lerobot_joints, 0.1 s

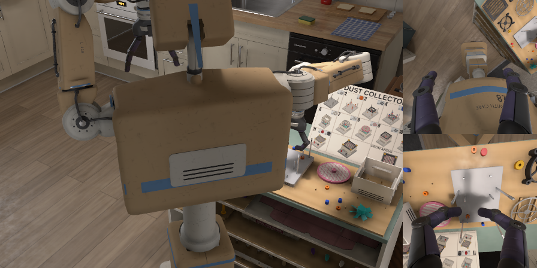R joints 80 67 -105 106 -67 -11 91, 308 -428 136, 1 0 -100, 80 60 1, 27, tips 0 -22 130, 0 22 131. L joints 158 2 -109 93 -70 68 -89, 274 72 558, 0 0 -100, 0 -100 0, 126, tips 0 75 146, 0 -74 147. Torso joints 700. Base. Camera -966 200 1148, 81 -18 -56, -23 -97 -2
{"right_j1.pos": 80.2, "right_j2.pos": 66.6, "right_j3.pos": -105.2, "right_j4.pos": 106.1, "right_j5.pos": -67.3, "right_j6.pos": -11.0, "right_j7.pos": 91.4, "right_grip.pos": 22, "right_thumb_x.pos": 0.0, "right_thumb_y.pos": -22.2, "right_thumb_z.pos": 129.9, "right_index_x.pos": 0.0, "right_index_y.pos": 21.5, "right_index_z.pos": 130.7, "left_j1.pos": 158.5, "left_j2.pos": 2.0, "left_j3.pos": -108.9, "left_j4.pos": 92.7, "left_j5.pos": -69.9, "left_j6.pos": 67.6, "left_j7.pos": -88.7, "left_grip.pos": 100, "left_thumb_x.pos": 0.0, "left_thumb_y.pos": 74.6, "left_thumb_z.pos": 146.0, "left_index_x.pos": 0.0, "left_index_y.pos": -74.0, "left_index_z.pos": 146.6, "t1.pos": 699.8, "forward.pos": 0.0, "left.pos": 0.0, "turn_left.pos": 0.0}

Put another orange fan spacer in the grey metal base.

{"right_j1.pos": 77.4, "right_j2.pos": 64.3, "right_j3.pos": -106.4, "right_j4.pos": 113.7, "right_j5.pos": -66.0, "right_j6.pos": -15.8, "right_j7.pos": 82.0, "right_grip.pos": 22, "right_thumb_x.pos": 0.0, "right_thumb_y.pos": -22.3, "right_thumb_z.pos": 129.9, "right_index_x.pos": 0.0, "right_index_y.pos": 21.8, "right_index_z.pos": 130.8, "left_j1.pos": 158.4, "left_j2.pos": 2.0, "left_j3.pos": -108.9, "left_j4.pos": 92.6, "left_j5.pos": -69.9, "left_j6.pos": 67.6, "left_j7.pos": -88.7, "left_grip.pos": 100, "left_thumb_x.pos": 0.0, "left_thumb_y.pos": 74.6, "left_thumb_z.pos": 146.0, "left_index_x.pos": 0.0, "left_index_y.pos": -74.0, "left_index_z.pos": 146.6, "t1.pos": 699.7, "forward.pos": 0.1, "left.pos": 0.0, "turn_left.pos": 0.0}
